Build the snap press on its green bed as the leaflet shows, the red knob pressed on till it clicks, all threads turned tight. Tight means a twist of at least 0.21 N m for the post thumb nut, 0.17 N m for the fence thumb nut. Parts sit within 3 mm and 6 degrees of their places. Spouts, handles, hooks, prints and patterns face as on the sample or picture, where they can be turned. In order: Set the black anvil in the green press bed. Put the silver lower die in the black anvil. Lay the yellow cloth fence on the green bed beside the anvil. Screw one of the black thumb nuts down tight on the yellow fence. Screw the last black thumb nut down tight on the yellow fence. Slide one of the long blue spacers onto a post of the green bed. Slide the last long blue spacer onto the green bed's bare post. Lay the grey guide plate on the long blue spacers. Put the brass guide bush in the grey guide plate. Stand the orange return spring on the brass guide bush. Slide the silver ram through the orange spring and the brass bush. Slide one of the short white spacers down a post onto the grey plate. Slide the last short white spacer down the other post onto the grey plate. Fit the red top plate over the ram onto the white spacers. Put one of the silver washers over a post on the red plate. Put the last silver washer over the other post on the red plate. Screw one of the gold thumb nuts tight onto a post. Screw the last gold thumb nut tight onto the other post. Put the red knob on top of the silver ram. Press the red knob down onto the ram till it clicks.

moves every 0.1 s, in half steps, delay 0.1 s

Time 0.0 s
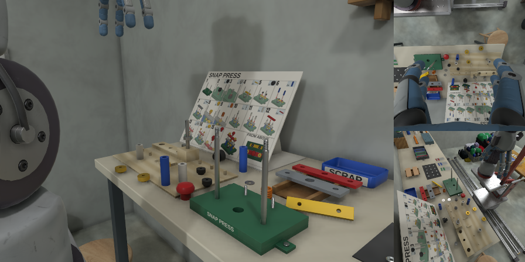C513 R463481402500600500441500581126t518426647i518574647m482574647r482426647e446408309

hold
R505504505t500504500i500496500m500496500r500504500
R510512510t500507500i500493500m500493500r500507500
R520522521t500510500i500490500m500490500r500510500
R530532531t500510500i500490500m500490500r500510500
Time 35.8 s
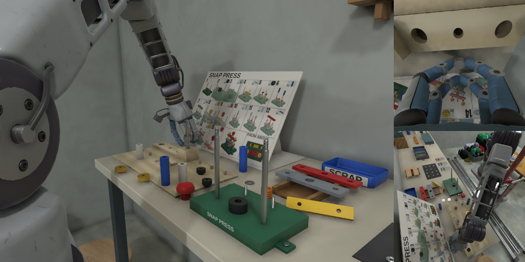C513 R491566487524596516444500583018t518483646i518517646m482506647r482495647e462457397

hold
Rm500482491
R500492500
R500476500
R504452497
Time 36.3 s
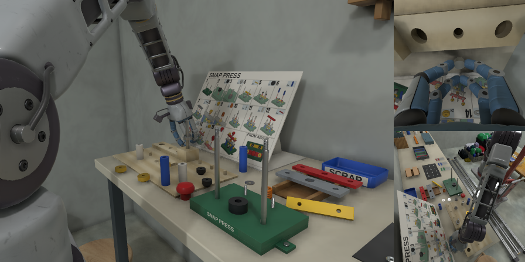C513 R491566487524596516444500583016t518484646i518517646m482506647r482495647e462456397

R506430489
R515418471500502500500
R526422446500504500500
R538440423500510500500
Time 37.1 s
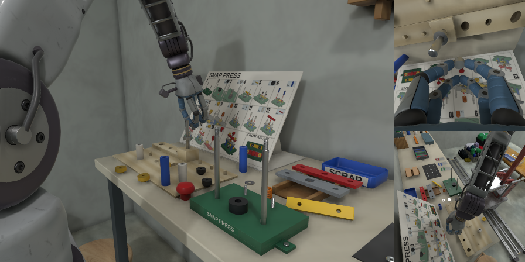C513 R501544467526596514454500589016t518484646i518517646m482506647r482495647e464436379

R551482396500538498500
R551484396498540498500
R551482396498540500500
R553482396498540500500
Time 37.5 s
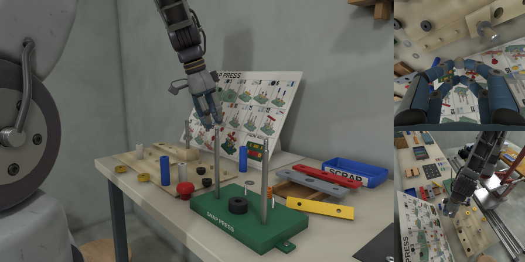C513 R510541448529595508474500597016t518484646i518517646m482506647r482495647e467428367

R553482396500540500500
R551484394498540500500
R549482395498540500500
R540482392498540498500
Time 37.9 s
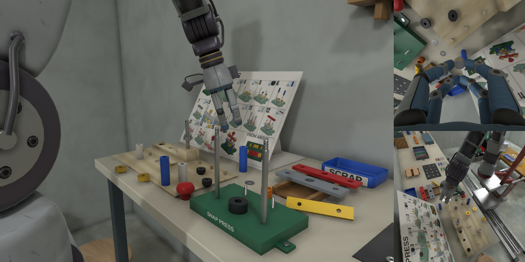C513 R522537424529596498506500600016t518484646i518517646m482506647r482495647e470422356

R529482388500540498500
R511484386500538500500
R494484385498538500500
R482484385498536500500
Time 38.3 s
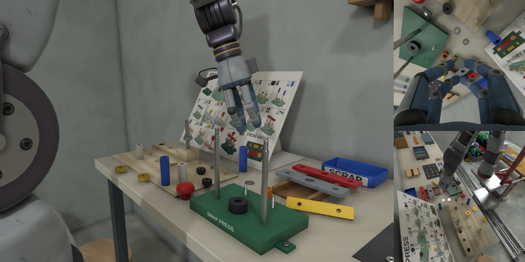C513 R528534405528596491530500596016t518484646i518517646m482506647r482495647e469416344

R476484386498532500500
R473494391498524500500
R473510399498518500500
R478538419500512500500
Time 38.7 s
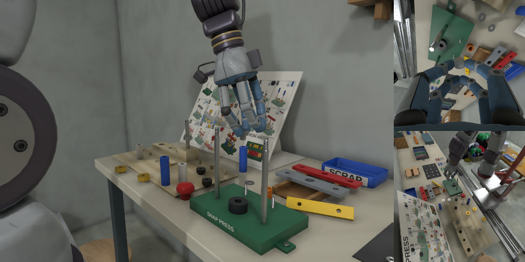C513 R524531379525596484552500585016t518484646i518517646m482506647r482495647e463411330

R485568444500506500500
R492586469
R497586486
R500570498
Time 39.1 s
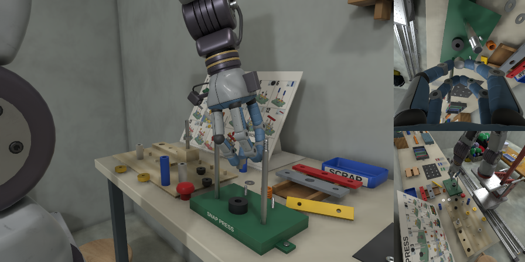C513 R520542366524596483557501582016t518484646i518517646m482506647r482495647e464411329

R500548500
R500524500
R500510500
hold
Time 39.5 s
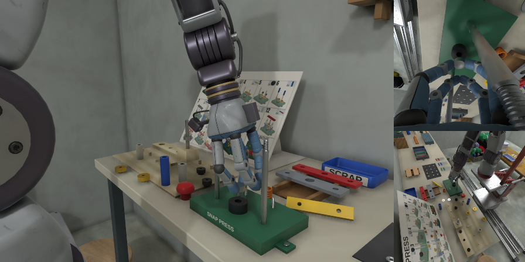C513 R520553366524596483557501582016t518484646i518517646m482506647r482495647e471414337

hold
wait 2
R500502500
R498504500
R498506502
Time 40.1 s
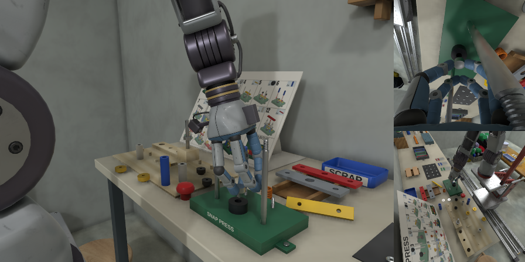C513 R520554366524596483557501582016t518484646i518517646m482506647r482495647e471414337

R498508502500500498500
R500508502
R498510500
R500510500
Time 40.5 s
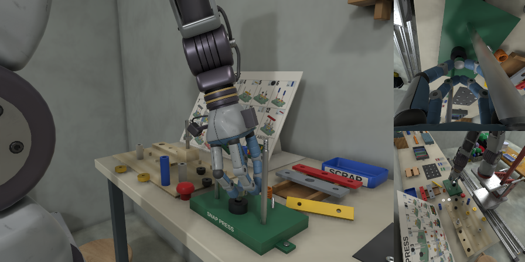C513 R520555366524595483557500582016t518484646i518517646m482506647r482495647e472415338

R500510500
R500510500
R500510500
R500508500
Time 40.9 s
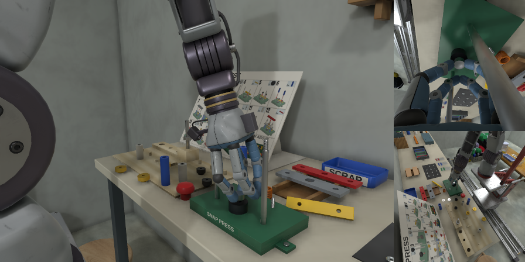C513 R520557366524595483557500582016t518484646i518517646m482506647r482495647e473416340

R500504500
hold
hold
Rt500505498i500492498m500491496r500510496
R500500500t500501500i500500501m500499500r500501500
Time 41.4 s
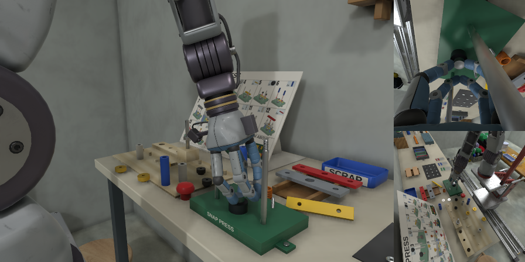C513 R520558366524595483557500582016t518484646i518516646m482506647r482495647e474416340

Rt500499500i500501500m500501500r500499500
R500500500
Rt500500499i500501499m500500499r500499499
Rt500499500i500502500m500501500
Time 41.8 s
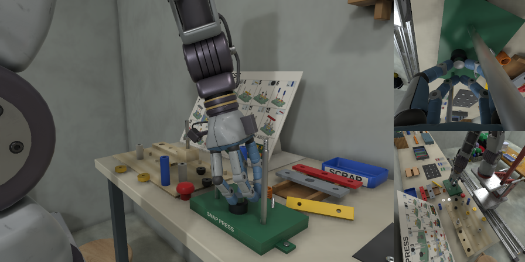C513 R520558366524595483557500582020t518482647i518518646m482508647r482493648e473416340

Rt500495500i500505500m500505500r500496500
Rt500492501i500508501m500511500r500490500
Rt500494500m500513499r500487499
Ri500503501r500488500
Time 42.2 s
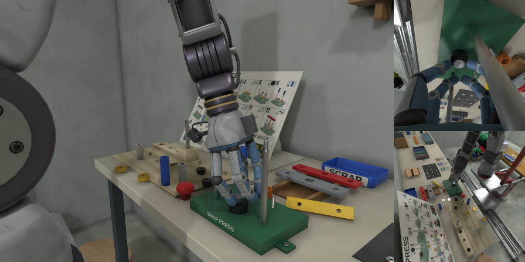C513 R520558366524595483557500582026t518479646i518521646m482510647r482491647e473416340

Rt500501500m500506500r500492500
R500494500t500502500i500498500
R500480500t500503500
R500460500i500497500
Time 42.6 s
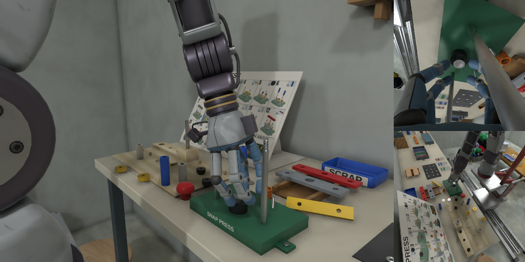C513 R520558366524595483557500582033t518476647i518525647m482522646r482478647e473416340

R500438500
R500418500
R502404502
R508404509500500502500
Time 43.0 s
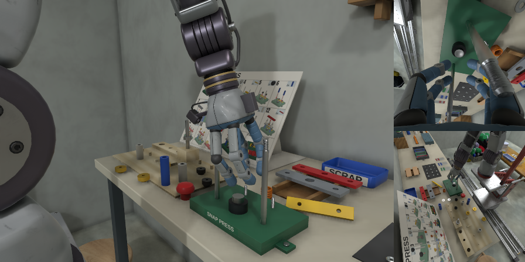C513 R520546366525595483557500582029t518478646i518523647m482522647r482477647e466412332

R516420517501500504500
R526448530503498506500
R537482544505496507500
R548512548506494511500
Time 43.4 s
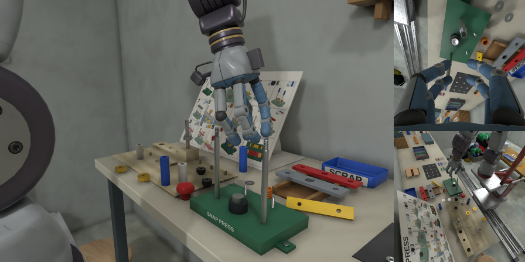C513 R523530369523596484556500583029t518478646i518522647m482522647r482477647e460410324

R559534542507492513500
R565546520509492513500
R568554491511490512500
R566558463511490514500
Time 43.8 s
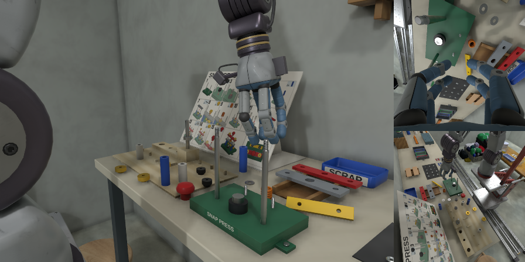C513 R534535377515598489552501585029t518478646i518522647m482522647r482477647e471413333

R564560439509490517500
R562560431509490517500
R562560431509492513500
R558558442506494509500
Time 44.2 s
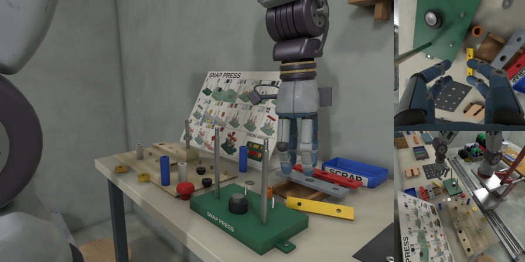C513 R546547367505600497546501589029t518478646i518522647m482522647r482477647e486418333

R550554462503496506500
R539544482
R525530501
R514516508
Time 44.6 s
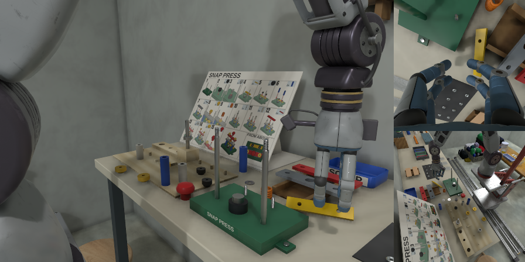C513 R556557359500600500544500590029t518478646i518522647m482522647r482477647e499425332

R503508507
R500502502
hold
hold
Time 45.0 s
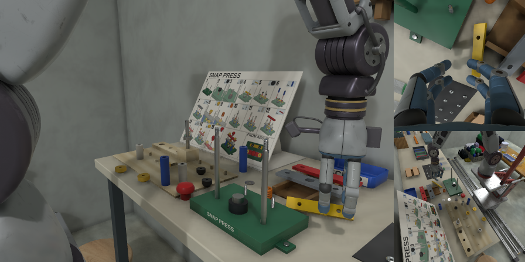C513 R558560360500600500544500590029t518478646i518522647m482522647r482477647e501426334

hold
R504500509
R510500520
R519500533
R522502539500498500500
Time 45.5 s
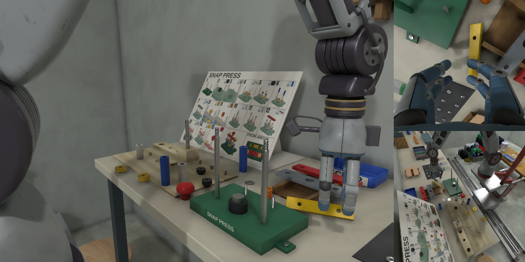C513 R559560362500600500544500590029t518478646i518522647m482522647r482477647e502427335

R521510537
R515520528
R509532517
R503536507
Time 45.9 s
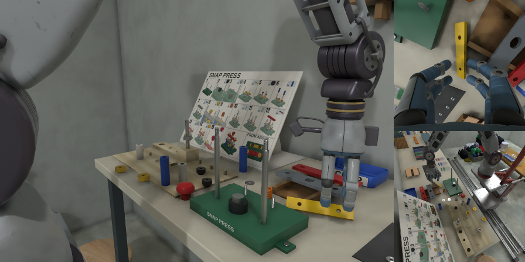C513 R563563369500600500543500590029t518478646i518522647m482522647r482477647e505431339

R500530502
R500520500
hold
hold
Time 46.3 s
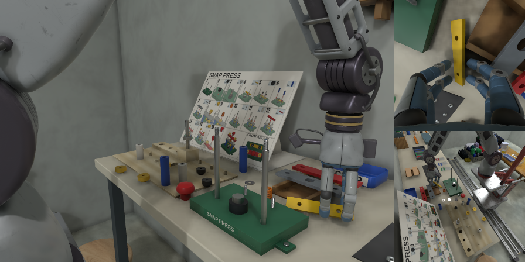C513 R563568370500600500543500590029t518478646i518522647m482522647r482477647e508434341

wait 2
Rt500501500i500497500m500498500r500502500
Rt500505500i500494500m500495500r500506500
hold
Rt500505500i500494500m500495500r500506500
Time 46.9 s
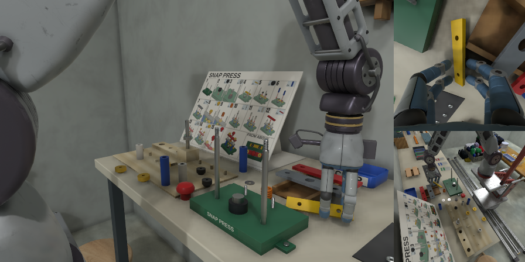C513 R563568369500600500543500590025t518479646i518520647m482520647r482479647e508434341

Rt500505500i500494500m500495500r500506500
Rt500505500i500494500m500495500r500506500
Rt500505500i500494499m500495500r500506499
Rt500505500i500493499m500495500r500506499
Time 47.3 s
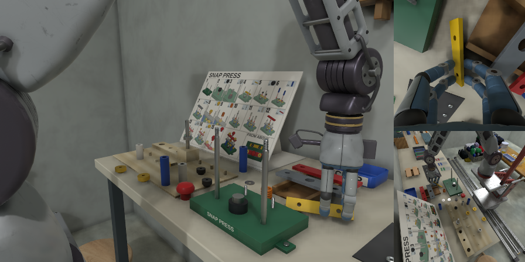C513 R563568369500600500543500590011t518486647i518513647m482515647r482486647e508434341

Rt500505500m500495500r500505500
Rt500501500i500499500m500499500r500501500
Rt500506497i500492496m500492496r500507496
Rt500511494i500485492m500485492r500515492
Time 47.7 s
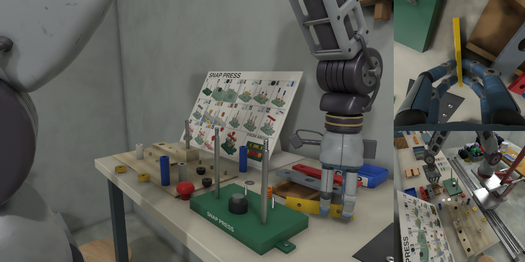C513 R563568369500600500543500590005t518488647i518510647m482511647r482490647e508434341

Rt500514493i500480490m500481490r500520490
Rm500482492r500519491
Rm500483492
Ri500482491
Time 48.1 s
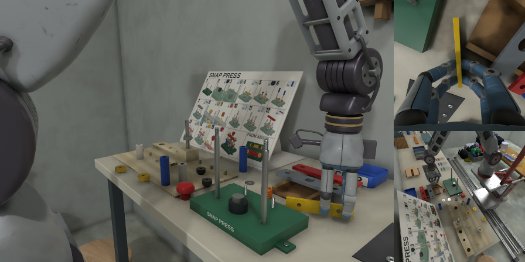C513 R563568369500600500543500590003t518490646i518508646m482509646r482491646e508434341

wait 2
R500484500
R500468498498502502500
R496446491495506505500
R493438483490514512500
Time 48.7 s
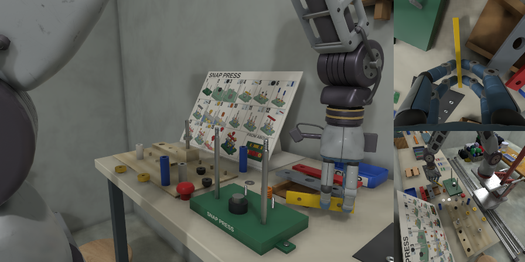C513 R563564369499600499544501590003t518490646i518508646m482510646r482491646e507432340

R485440466484522521500
R478460451477530529500
R471484436475534537500
R468506429473536542500
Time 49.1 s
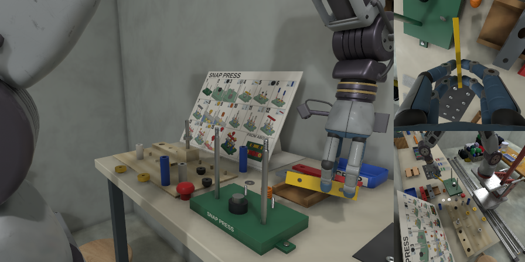C513 R559554361483598489556519580003t518490646i518508646m482510646r482491646e505430337

R467526425476534545500
R468534427480532543500
R471542434488524533500
R476542448494516522500
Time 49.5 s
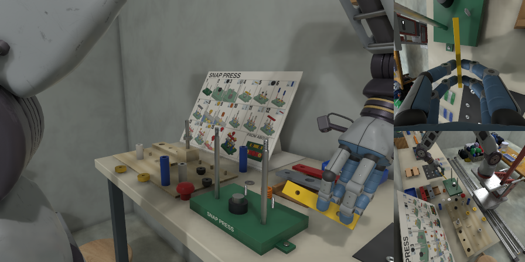C513 R552559346452586482563548561003t518490646i518508646m482510646r482491646e516438335

R484538469496506511500
R493528485
R497516496
R500506498500500500500
